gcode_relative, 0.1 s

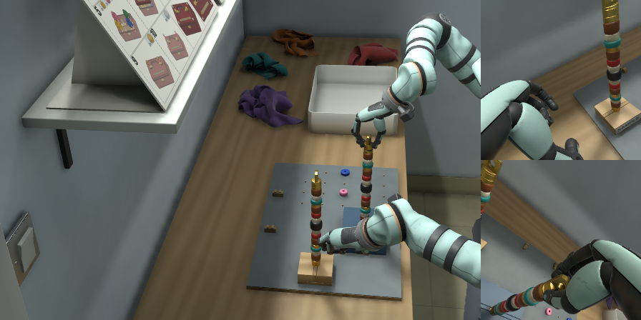R 502 4 289, 0 0 -100, 97 -24 0, 15, tips 13 25 104, 17 53 105, 3 53 105. L 543 294 196, -1 -42 -91, -100 2 0, 29, tips 13 -11 91, 13 -68 91, 5 -37 62. Base. Camera 516 1463 1176, 17 -83 -54, -98 -16 -5

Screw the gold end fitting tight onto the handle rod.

T1 G91 G1 X-0.3 Y-0.4 Z0.0 A-0.1 B-0.2 C-7.3 S0.1
T2 G91 G1 X0.0 Y0.0 Z0.0 A0.0 B0.0 C0.0 S28.8
